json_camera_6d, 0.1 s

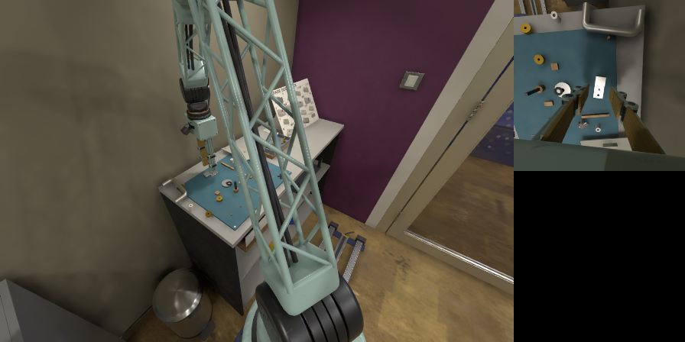R -225 -33 913, 0 77 63, -64 -49 59, 54. Head -53 39. Camera 618, 0 -77 -63
{"arm": {"position": [-0.225, -0.033, 0.913], "rotation": [-0.765, 0.408, -0.498, -0.644, -0.485, 0.591], "gripper": 0.054}, "head": [-0.929, 0.685]}

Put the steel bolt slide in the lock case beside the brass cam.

{"arm": {"position": [-0.225, -0.018, 0.925], "rotation": [-0.765, 0.408, -0.498, -0.644, -0.485, 0.592], "gripper": 0.040}, "head": [-0.928, 0.683]}
